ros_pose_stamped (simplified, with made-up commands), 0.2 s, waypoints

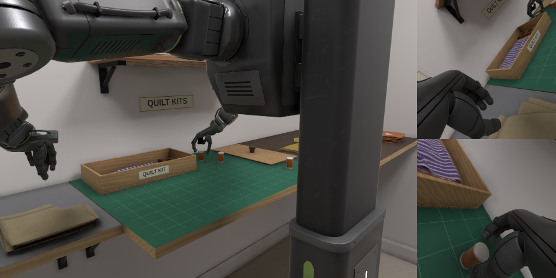R 623 -263 47, 11 8 -99, 81 57 14, 42, tips 13 12 105, 20 67 106, 6 67 105, -8 34 55, -18 32 50. L 383 398 151, 25 -15 -96, -81 50 -30, 22, tips 13 -22 104, 18 -56 105, 3 -57 105, -10 -57 102, -24 -59 92. Base. Camera -329 532 336, 74 -65 -19, -66 -75 -2
right_pose: {position: {x: 0.6234, y: -0.2630, z: 0.0465}, orientation: {x: 0.462, y: 0.884, z: 0.062, w: 0.031}}
right_gripper: {position: 0.0422}
right_thumb: {thumb_x: 0.0126, thumb_y: 0.0119, thumb_z: 0.1047}
right_index: {index_x: 0.0196, index_y: 0.0665, index_z: 0.1055}
right_middle: {middle_x: 0.0058, middle_y: 0.0668, middle_z: 0.1053}
right_ring: {ring_x: -0.0083, ring_y: 0.0342, ring_z: 0.0554}
right_little: {little_x: -0.0182, little_y: 0.0324, little_z: 0.0499}
left_pose: {position: {x: 0.3832, y: 0.3983, z: 0.1511}, orientation: {x: -0.483, y: 0.863, z: -0.129, w: 0.075}}
left_gripper: {position: 0.0220}
left_thumb: {thumb_x: 0.0127, thumb_y: -0.0221, thumb_z: 0.1045}
left_index: {index_x: 0.0178, index_y: -0.0564, index_z: 0.1052}
left_middle: {middle_x: 0.0030, middle_y: -0.0569, middle_z: 0.1049}
left_ring: {ring_x: -0.0104, ring_y: -0.0569, ring_z: 0.1018}
left_little: {little_x: -0.0235, little_y: -0.0588, little_z: 0.0918}
base: {forward: 0.0000, left: 0.0000, turn_left: 0.000}

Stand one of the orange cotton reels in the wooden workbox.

right_pose: {position: {x: 0.6238, y: -0.2631, z: 0.0396}, orientation: {x: 0.463, y: 0.884, z: 0.062, w: 0.032}}
right_gripper: {position: 0.0425}
right_index: {index_x: 0.0197, index_y: 0.0668, index_z: 0.1052}
right_middle: {middle_x: 0.0058, middle_y: 0.0669, middle_z: 0.1054}
right_ring: {ring_x: -0.0084, ring_y: 0.0338, ring_z: 0.0561}
right_little: {little_x: -0.0174, little_y: 0.0326, little_z: 0.0500}
left_pose: {position: {x: 0.3829, y: 0.3985, z: 0.1511}, orientation: {x: -0.483, y: 0.863, z: -0.129, w: 0.075}}
left_gripper: {position: 0.0222}
left_thumb: {thumb_x: 0.0126, thumb_y: -0.0214, thumb_z: 0.1043}
left_ring: {ring_x: -0.0107, ring_y: -0.0561, ring_z: 0.1023}
base: {forward: -0.0002, left: -0.0001, turn_left: 0.000}
